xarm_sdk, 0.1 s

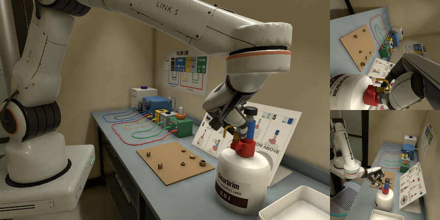R 640 -117 1003, 62 24 -75, -31 95 4, 1, tips 21 50 176, 23 80 178, 9 64 89, -14 61 79, -31 59 72. Base. Camera 354 -560 1182, 17 96 -24, 99 -17 2
arm.set_servo_cartesian([639.7, -117.3, 1002.6, 176.7, 41.2, -164.1])
arm.set_gripper_position(6)
arm.move_thumb(21.1, 49.9, 175.9)
arm.move_index(22.8, 80.2, 177.7)
arm.move_middle(9.3, 64.2, 89.4)
arm.move_ring(-14.2, 61.1, 79.2)
arm.move_little(-31.0, 58.9, 72.1)
base.move(0.0, 0.0, 0.0)

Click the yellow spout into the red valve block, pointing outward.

arm.set_servo_cartesian([640.0, -117.2, 999.0, 176.5, 42.6, -165.5])
arm.set_gripper_position(0)
arm.move_thumb(24.0, 70.8, 168.3)
arm.move_index(26.7, 59.4, 169.1)
arm.move_middle(9.3, 64.1, 89.2)
arm.move_ring(-14.4, 61.5, 78.6)
arm.move_little(-30.2, 58.5, 72.8)
base.move(-0.1, 0.0, 0.0)
